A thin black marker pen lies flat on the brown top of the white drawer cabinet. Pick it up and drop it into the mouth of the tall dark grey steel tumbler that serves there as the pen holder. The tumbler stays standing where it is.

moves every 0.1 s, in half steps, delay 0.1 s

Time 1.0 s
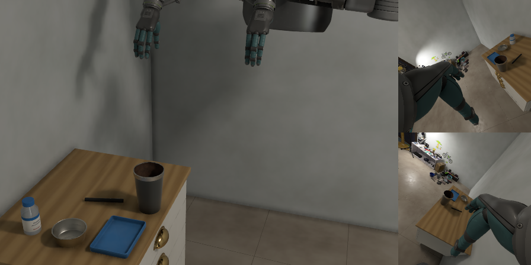C527 R467617637501600500474500403096t515488623i521606624m504606625r487607622e475514734 L549607598501600501527499596096t515512623i521394624m504394625r487393622e643563597

hold
B500500504
B500500516
B500500531
B500500546
B500500558
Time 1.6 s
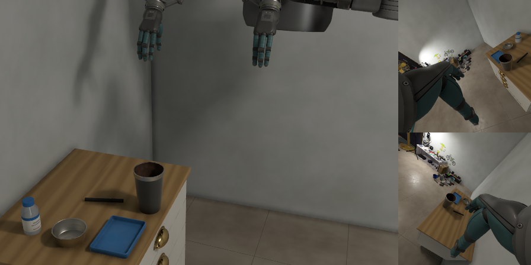C527 R472617630501600500480500402096t515488623i521606624m504606625r487607622e474514728 L555607596500600501521499598096t515512623i521394624m504394625r487393622e648563600

B500500566
B500500571
B500500572
B500500569
B500500562
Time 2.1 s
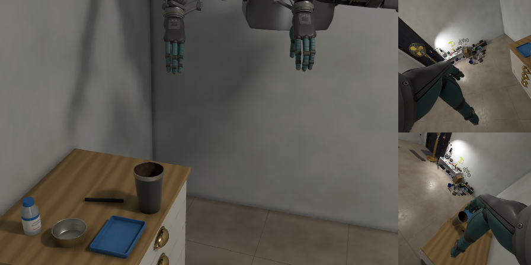C527 R494617602501600501505501400096t515488623i521606624m504606625r487607622e471514699 L584607590500600501496499600096t515512623i521394624m504394625r487393622e672563616

B500500553
B500500540
B500500525
hold
hold
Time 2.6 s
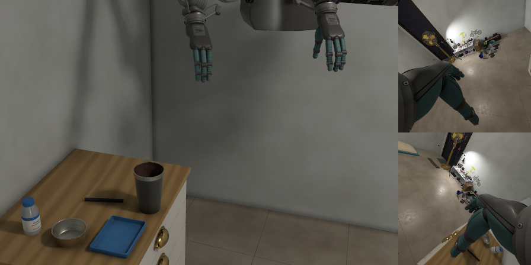C527 R511617588501600501520500402096t515488623i521606624m504606625r487607622e474514677 L602607590500600501480499598096t515512623i521394624m504394625r487393622e686563632

B500500500
Rm500498500
Ri498500500m500481499r500489501
Ri496500500m500456485r500458494
Ri495500500m502446462r502437467
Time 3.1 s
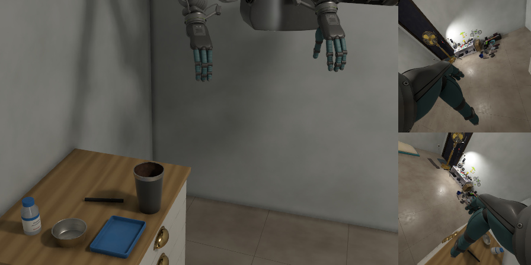C527 R511617588501600500520500402096t515488623i520606624m504592625r487598623e474514678 L601607590500600501480499598096t515512623i521394624m504394625r487393622e686563632

Rm502461457r503452448
Ri498500500m502484471r502481459
Rr501497481
Rm500499494r500499493
Rt500501500i500499500m500500495r500500495
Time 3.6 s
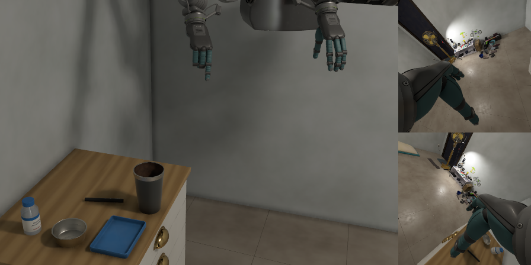C527 R511617588501600500520500402072t515488623i515605624m506543578r490540570e474514678 L601607590500600501480499598096t515512623i521394624m504394625r487393622e686563632

R483504493t500512501i500489501e487514502
R460512482500502500500t500515501i500487501e472530502
R436522469500504500500t500513498i500485494e471534492
R416530459500506500500t500511492i500486486
R405536455500506500500t501512484i501488484
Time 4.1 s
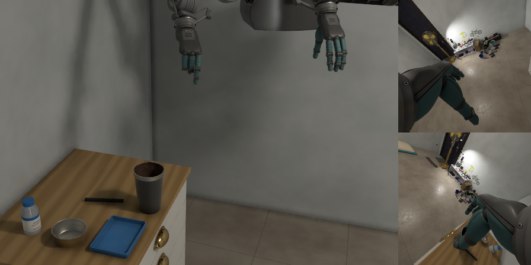C527 R501620584501600501519500402046t515504623i515586621m506543574r490540566e470519677 L601607590500600501480499598096t515512623i521394624m504394625r487393622e686563632

R405542455498506501500t500510486i501490490
R408548458499506503500t500511491i501490496
R411554459499508503500t501511496i501490499
R412560460498508501500t501507499i501495500
R415568461498506501500t500502499i500497500
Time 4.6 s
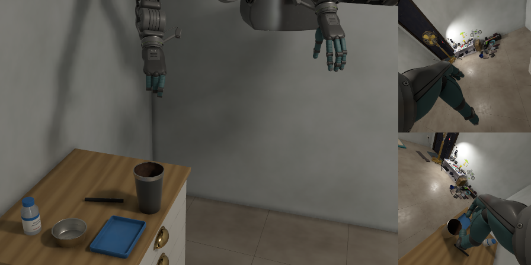C527 R477633572501600500512500401018t517523607i517569608m506543574r490540566e461533671 L601607590500600501480499598096t515512623i521394624m504394625r487393622e686563632

R423574464501506502500
R428580466501508502500t500501500i500499500
R434584470498508501500t501503500
R440590473498508501500t501503499i501496498r500500499
R448596474499508503500t500501500i500499500r500500499
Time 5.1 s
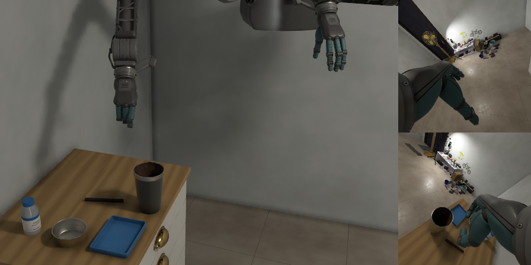C527 R458655563501600501506501400015t517526606i517567608m506543574r490540566e455556664 L601607590500600501480499598096t515512623i521394624m504394625r487393622e686563632

R454602478499508503500t500501500i500501500r500500501
R460604482498508501500r500500501
R464606486498506501500
R472608487499506503500
R478610491
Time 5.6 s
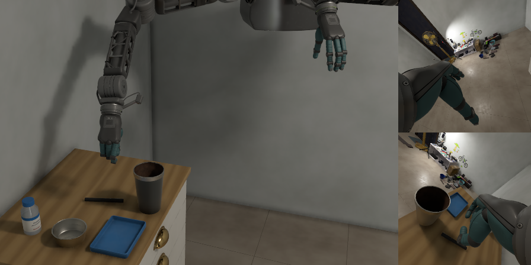C527 R446686558500600501500501400013t517527606i517567607m506543574r490540566e458588656 L601607590500600501480499598096t515512623i521394624m504394625r487393622e686563632

R486602494
R489590496498502501500
R494570496
R496552497
R497532499
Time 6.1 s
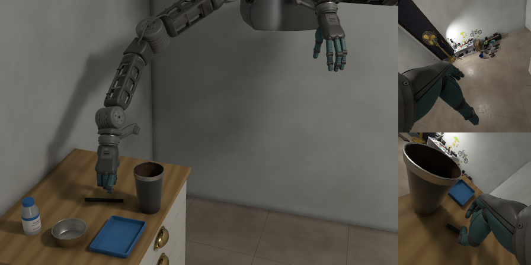C527 R444707557500600500499500400013t517527606i517567607m506543574r490540566e467607651 L602607590500600501480499598096t515512623i521394624m504394625r487393622e686563632

hold
hold
hold
hold
hold
R501504502
